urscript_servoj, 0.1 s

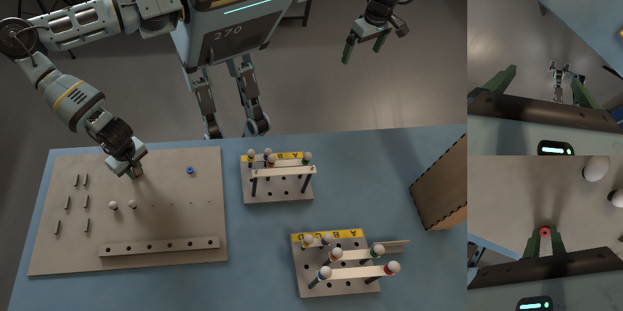R joints 79 95 -86 123 74 -62 8, 301 -465 23, -1 1 -100, 41 -91 -1, 21. L joints 115 74 -76 140 -81 98 -114, 332 300 229, 0 0 -100, 0 -100 0, 110. Torso joints 411. Base. Camera 881 -406 923, -47 23 -85, 44 90 0
servoj([1.3864, 1.6577, -1.4951, 2.1513, 1.2997, -1.0828, 0.1377]) # right
rq_move(207) # right
servoj([2.0065, 1.2972, -1.3325, 2.4353, -1.4085, 1.7147, -1.9916]) # left
rq_move(0) # left
set_torso([0.411])
set_base([0.000, 0.000, 0.0000])

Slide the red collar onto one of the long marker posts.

servoj([1.3981, 1.6773, -1.4731, 2.1712, 1.3218, -1.1093, 0.1303]) # right
rq_move(255) # right
servoj([2.0065, 1.2988, -1.3322, 2.4364, -1.4082, 1.7142, -1.9922]) # left
